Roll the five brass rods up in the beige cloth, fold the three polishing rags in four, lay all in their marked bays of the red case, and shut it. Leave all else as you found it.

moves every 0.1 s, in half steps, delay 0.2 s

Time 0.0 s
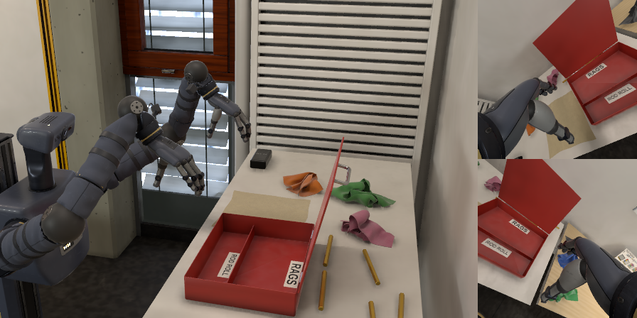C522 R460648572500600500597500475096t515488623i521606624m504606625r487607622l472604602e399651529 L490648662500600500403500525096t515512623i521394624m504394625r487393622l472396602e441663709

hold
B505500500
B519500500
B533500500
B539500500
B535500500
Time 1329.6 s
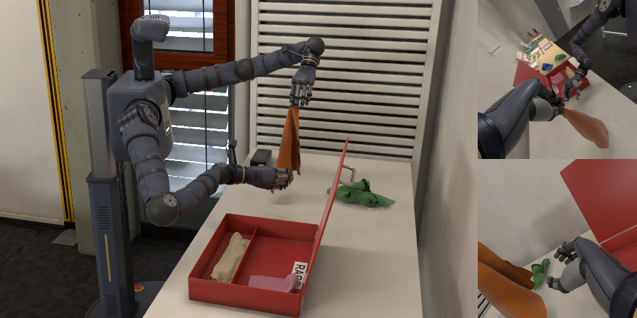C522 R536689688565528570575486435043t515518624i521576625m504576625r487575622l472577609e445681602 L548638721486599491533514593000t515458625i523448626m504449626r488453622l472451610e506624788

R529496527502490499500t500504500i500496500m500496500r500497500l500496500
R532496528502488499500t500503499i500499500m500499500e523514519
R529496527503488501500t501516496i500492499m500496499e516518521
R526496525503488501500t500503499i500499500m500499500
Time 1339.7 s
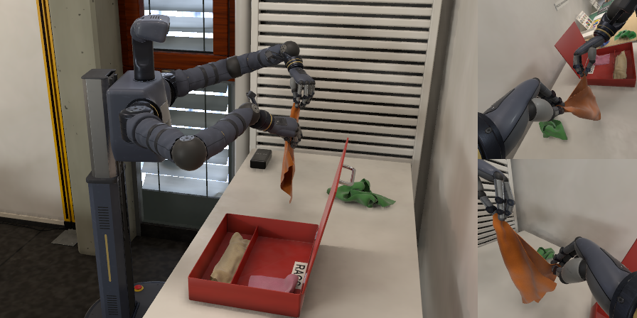C522 R542660693523584550596473501000t515544623i522555625m504553624r487549622l473552610e465637600 L552644738494597476454519587000t515458625i522448626m504449626r488453622l472451610e495629825

R494458494477486504500 L501512502498478501500
R494458494479488503500 L501512502498480501500
R494466497483490503500 L498510501498484501500
R496476498488494502500 L498508501498488501500
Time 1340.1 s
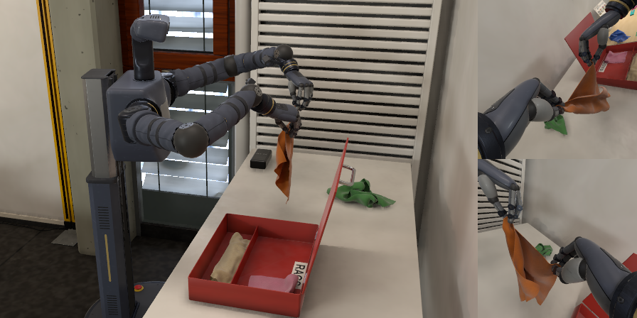C522 R540652691516592536596477515000t515544623i522555625m504553624r487549622l473552610e466629602 L553647738498597474440520577000t515458625i522448626m504449626r488453622l472451610e492629829

R499486498494496501500 L498504501500494500500
hold
R500500500
hold
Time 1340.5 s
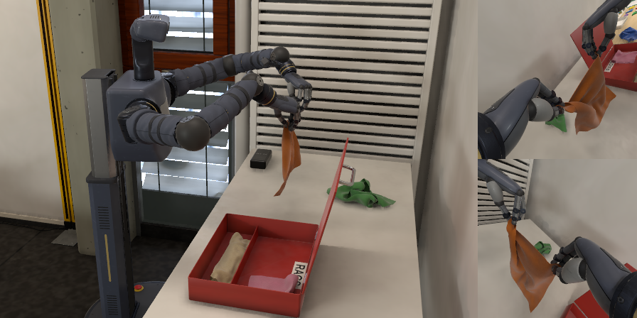C522 R539647691514595530596480520000t515544623i522555625m504553624r487549622l473552610e467625604 L552648738500596473434520573000t515458625i522448626m504449626r488453622l472451610e491629831

L500500500
hold
hold
hold
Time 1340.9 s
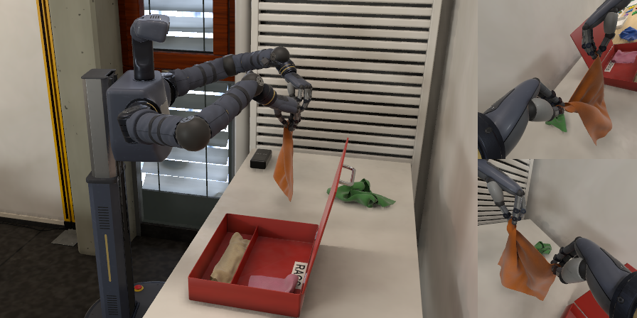C522 R539647691514594530596480520000t515544623i522555625m504553624r487549622l473552610e467625604 L552648738500596473434520573000t515458625i522448626m504449626r488453622l472451610e491629831

hold
hold
hold
hold
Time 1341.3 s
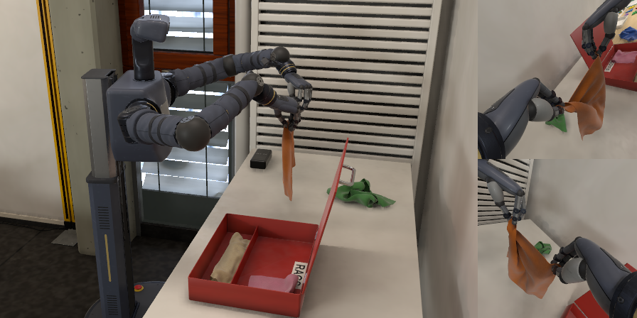C522 R539647691514594530596480520000t515544623i522555625m504553624r487549622l473552610e467625604 L552648738500596473434520573000t515458625i522448626m504449626r488453622l472451610e491629831

hold
hold
hold
hold
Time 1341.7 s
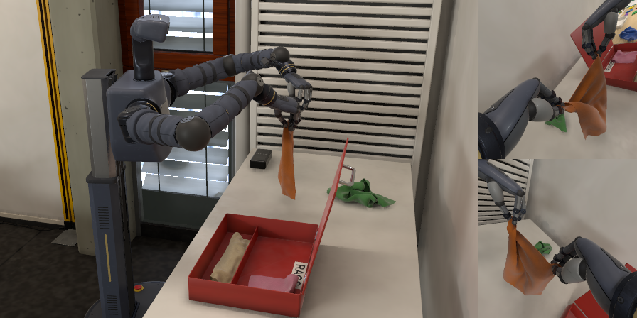C522 R539647691514594530596480520000t515544623i522555625m504553624r487549622l473552610e467625604 L552648738500596473434520573000t515458625i522448626m504449626r488453622l472451610e491629831

hold
hold
hold
hold
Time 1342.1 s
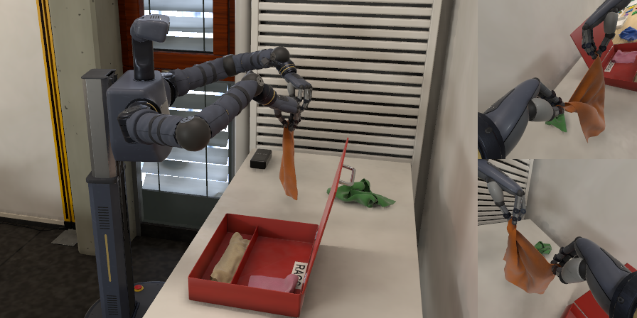C522 R539647691514594530596480520000t515544623i522555625m504553624r487549622l473552610e467625604 L552648738500596473435520573000t515458625i522448626m504449626r488453622l472451610e491629831

hold
hold
hold
hold
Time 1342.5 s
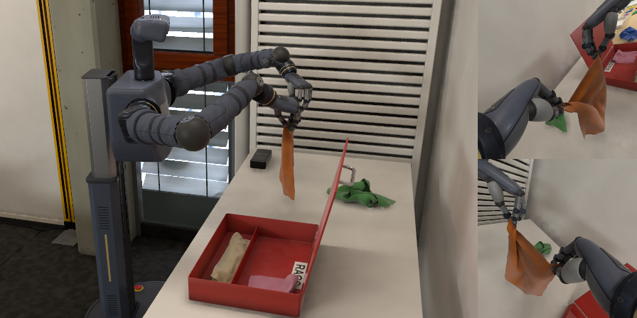C522 R539647691514594530596480520000t515544623i522555625m504553624r487549622l473552610e467625604 L552648738500596473435520573000t515458625i522448626m504449626r488453622l472451610e491629831

hold
hold
hold
hold
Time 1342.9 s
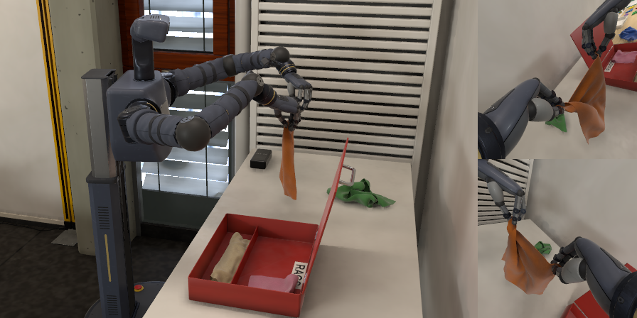C522 R539647691514594530596480520000t515544623i522555625m504553624r487549622l473552610e467625604 L552648738500596473434520573000t515458625i522448626m504449626r488453622l472451610e491629831

hold
hold
hold
hold
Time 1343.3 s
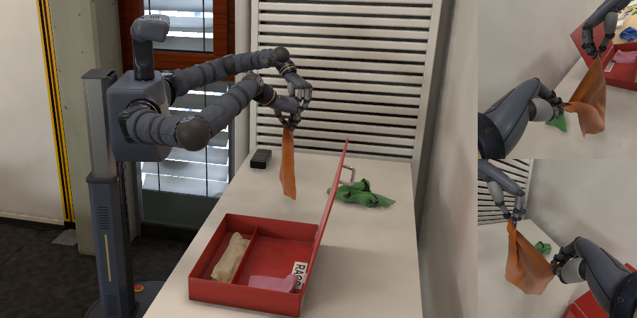C522 R539647691514594530596480520000t515544623i522555625m504553624r487549622l473552610e467625604 L552648738500596473434520573000t515458625i522448626m504449626r488453622l472451610e491629831

hold
hold
hold
hold
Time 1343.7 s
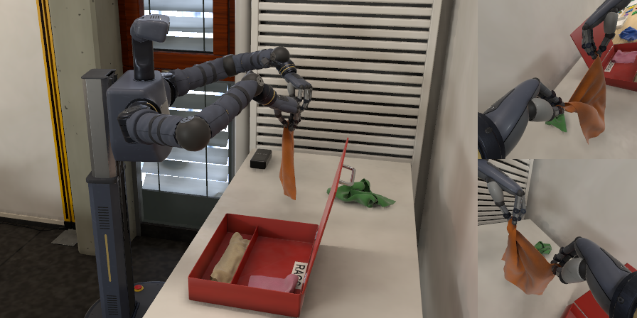C522 R539647691514594530596480520000t515544623i522555625m504553624r487549622l473552610e467625604 L552648738500596473434520573000t515458625i522448626m504449626r488453622l472451610e491629831

hold
R500500500500502500500
R500498500500506500500 L499506498496496500500
R500494500499510498500 L498512497492490502500
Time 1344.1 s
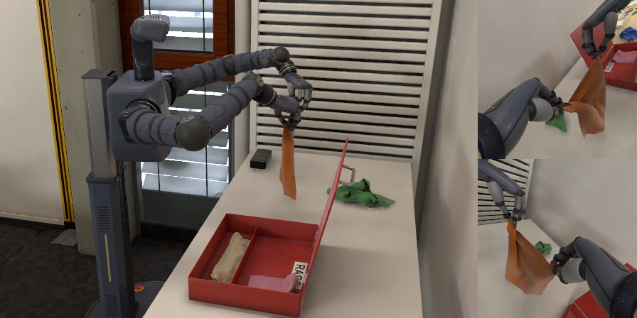C522 R539647691514594530596480520000t515544623i522555625m504553624r487549622l473552610e467625604 L552648738500596473434520573000t515458625i522448626m504449626r488453622l472451610e491629831

R503492501499516498500 L498518497488486502500
R505492501499522498500 L497522495485482502500
R505492501499526498500e512478516 L496526493486480503500
R504490502499526498500 L495526491484480504500
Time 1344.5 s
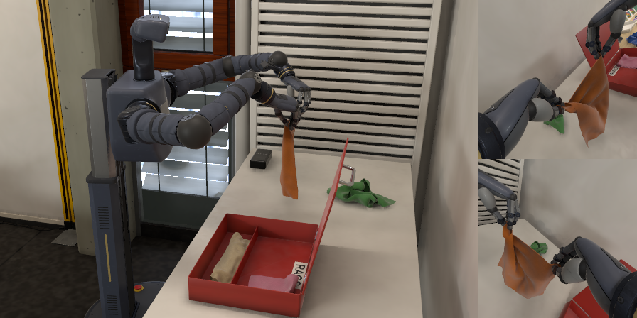C522 R540646691517594528597479511000t515544623i522555625m504553624r487549622l473552610e468624605 L552651737501594466428524565000t515458625i522448626m504449626r488453622l472451610e490631832

R504490502499524498500 L497524490483482503500e489506513
R504492502499524498500 L497524490483482503500e489506513
R505492501499524498500 L495524491483480503500e491516512
R504490502499524498500 L495524491484480504500e495520507
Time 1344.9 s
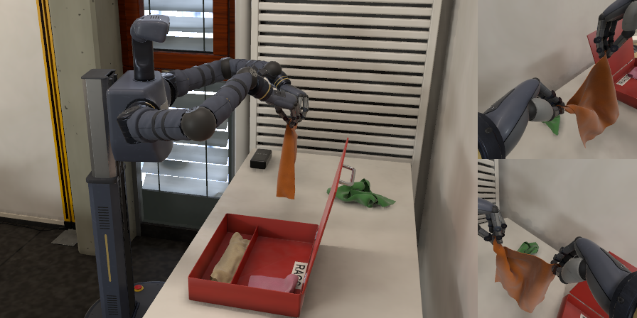C522 R541644691524594524597478492000t515544623i522555625m504553624r487549622l473552610e471619608 L552657735505590456419529551000t515458625i522448626m504449626r488453622l472451610e487633836

R504492502499526498500 L495524491484482504500e498520504
R505492501497526499500 L495522491483482503500
R505494504497524499500 L494522490483480503500
R505494504499524498500 L496522489483480503500
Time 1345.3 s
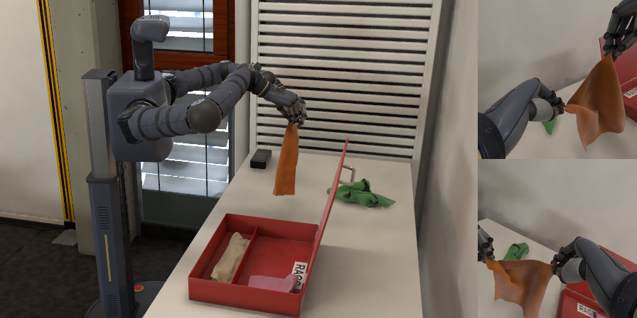C522 R543642691529594518594476474000t515544623i522555625m504553624r487549622l473552610e475616613 L551662732509584446412532535000t515458625i522448626m504448626r488453622l472451610e486637837

R504492502499524498500 L496522489483480503500
R504494502499524498500 L496522489484480504500
R504494502499524498500 L493522488484482504500
R504494502499526498500 L494520490483482503500
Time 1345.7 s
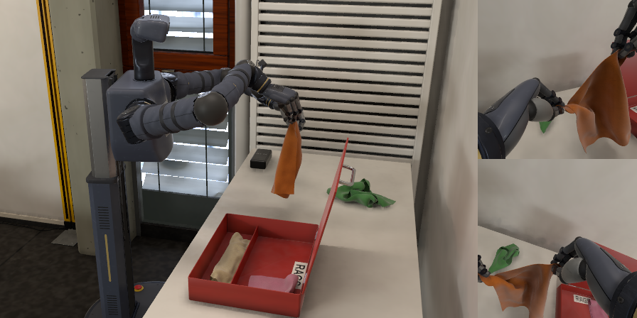C522 R544641692533594512587475457000t515544623i522555625m504553624r487549622l473552610e479612620 L550667730516576438407533517000t515458625i522448626m504448626r488453622l472451610e486645838

R505496504499526498500e514478536 L496518489483480503500
R505496504499524498500 L496520489483480503500
R504494502497522499500 L495520487486478499500
R504496502498522501500e510480533 L495520487487478498500
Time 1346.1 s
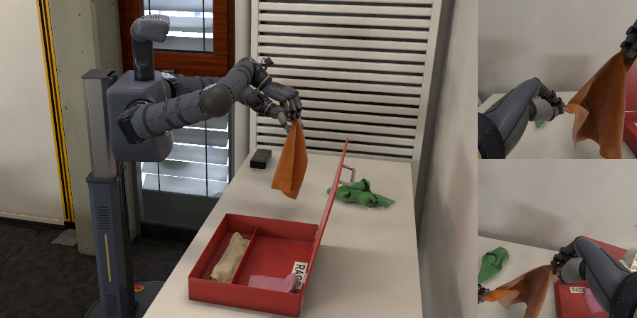C522 R545640692536593505577474441000t515544623i522555625m504553624r487549622l473552610e483608627 L549671727524569431405532499000t515458625i522448626m504448626r488453622l472451610e486655836

R504496502501522502500e502468536 L494518485487478498500
R504496502501522502500e498464536 L494518485488478495500
R504494502499522503500e497466539 L494518485488478495500e505540469
R505494504499522503500e498466540 L495518487489478497500
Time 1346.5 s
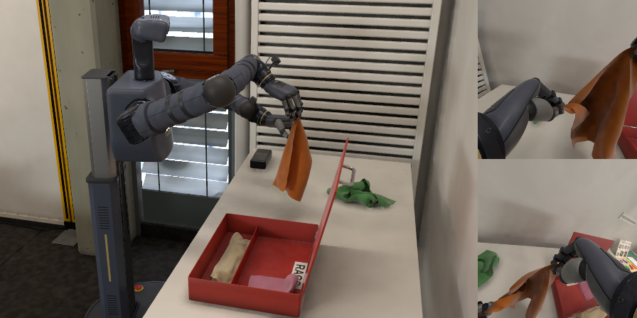C522 R546639692535594498566474429000t515544623i522555625m504553624r487549622l473552610e484604635 L548674724536561430407532480000t515458625i522448626m504448626r488453622l472451610e487665831

R505496504499522503500e496468541 L497518486489478497500
R504496502501522502500e495470540 L496518484486478496500
R504494502501522502500e495472540 L496518484486478496500
R504494502498522501500e494474542 L495516482489478497500
